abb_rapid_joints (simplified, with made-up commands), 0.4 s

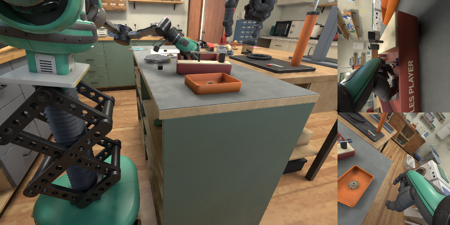R joints 123 79 -96 117 79 -75 41, 503 -307 1045, -1 1 -100, 100 -1 -1, 35, tips 15 12 124, 15 81 126, 6 43 74, -10 40 66, -21 39 60. L joints 57 46 -59 118 27 -64 -5, 560 116 882, 54 34 -77, -53 85 1, 1, tips 18 -34 106, 19 -57 107, 7 -44 72, -10 -40 64, -21 -39 58. Torso joints 214. Base. Camera 233 -687 1057, 21 86 -47, 97 -24 1
T_ROB_R: MoveAbsJ [122.6,78.9,-95.9,117.1,79.1,-74.6,40.7], v10, fine, tool0;
T_ROB_R: g_MoveTo 34.8;
T_ROB_R: Set_thumb [14.9,12.4,124.4];
T_ROB_R: Set_index [15.2,81.2,125.6];
T_ROB_R: Set_middle [6.4,43.2,73.8];
T_ROB_R: Set_ring [-9.9,40.2,65.9];
T_ROB_R: Set_little [-21.2,39.4,59.5];
T_ROB_L: MoveAbsJ [57.1,46.4,-58.8,117.9,27.3,-63.9,-5.5], v10, fine, tool0;
T_ROB_L: g_MoveTo 1.2;
T_ROB_L: Set_thumb [17.8,-34.0,105.7];
T_ROB_L: Set_index [18.8,-56.8,107.4];
T_ROB_L: Set_middle [6.5,-43.6,71.7];
T_ROB_L: Set_ring [-9.7,-39.8,63.8];
T_ROB_L: Set_little [-21.0,-38.8,57.5];
Set_torso [213.9];
Set_base [0.0,0.0,0.0];

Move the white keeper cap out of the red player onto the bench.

T_ROB_R: g_MoveTo 35.0;
T_ROB_R: Set_thumb [14.8,12.5,124.4];
T_ROB_R: Set_index [15.3,81.6,125.6];
T_ROB_R: Set_middle [6.4,43.2,73.9];
T_ROB_R: Set_ring [-9.9,40.1,65.8];
T_ROB_R: Set_little [-21.8,39.5,59.1];
T_ROB_L: MoveAbsJ [59.1,46.2,-57.5,119.0,29.9,-66.5,-6.2], v60, fine, tool0;
T_ROB_L: g_MoveTo 0.0;
T_ROB_L: Set_thumb [18.2,-35.8,105.1];
T_ROB_L: Set_index [19.1,-53.8,106.5];
T_ROB_L: Set_middle [6.5,-43.7,67.0];
T_ROB_L: Set_ring [-9.7,-39.8,60.8];
T_ROB_L: Set_little [-20.6,-39.7,54.7];
